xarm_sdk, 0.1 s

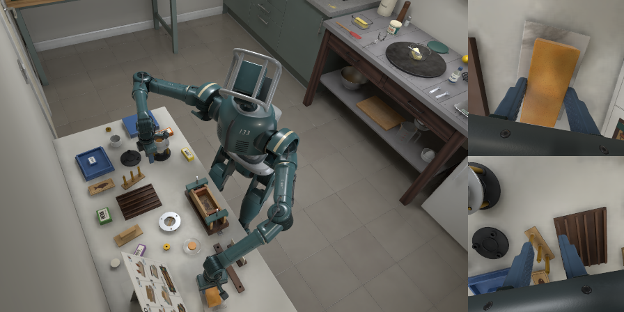R 379 -268 183, 0 0 -100, 33 94 0, 35. L 591 322 47, 1 0 -100, 86 -51 1, 50. Base. Camera 981 613 1449, -53 -37 -76, -64 76 9
right.set_servo_cartesian([379.0, -268.2, 183.3, -179.8, 0.0, 160.6])
right.set_gripper_position(270)
left.set_servo_cartesian([590.8, 321.5, 46.7, 179.5, -0.4, 59.1])
left.set_gripper_position(383)
base.move(0.0, 0.0, 0.0)

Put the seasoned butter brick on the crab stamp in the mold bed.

right.set_servo_cartesian([378.9, -268.0, 183.3, -179.8, 0.0, 160.6])
left.set_servo_cartesian([590.8, 321.5, 58.6, 179.5, -0.4, 59.0])
left.set_gripper_position(368)
base.move(0.1, 0.2, 0.0)
